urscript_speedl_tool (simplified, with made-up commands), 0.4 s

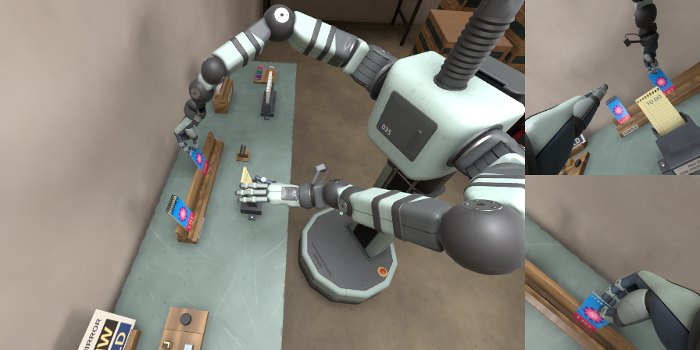R -235 618 576, 20 94 -28, -96 24 11, 6, tips 13 28 104, 20 47 105, 5 46 105, -8 34 55. L 5 600 375, -49 83 26, 87 49 8, 25, tips 47 -87 62, 22 -120 81, 3 -129 86, -15 -122 82. Base. Camera 758, 0 80 60, 100 0 0

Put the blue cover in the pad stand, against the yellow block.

right: speedl(in_tool([0.000, 0.000, 0.000, 0.00, 0.00, 0.00]), a=5)
right: rq_move(255)
right: set_thumb([-0.001, 0.012, 0.000])
right: set_index([0.000, -0.007, 0.000])
right: set_middle([0.000, -0.004, 0.000])
right: set_ring([0.000, 0.000, 0.000])
left: speedl(in_tool([0.000, 0.000, 0.000, 0.00, 0.00, 0.00]), a=5)
left: rq_move(177)
left: set_thumb([0.000, 0.000, 0.000])
left: set_index([0.000, 0.000, 0.000])
left: set_middle([0.000, 0.000, 0.000])
left: set_ring([0.000, 0.000, 0.000])
set_base([0.000, 0.000, 0.000])
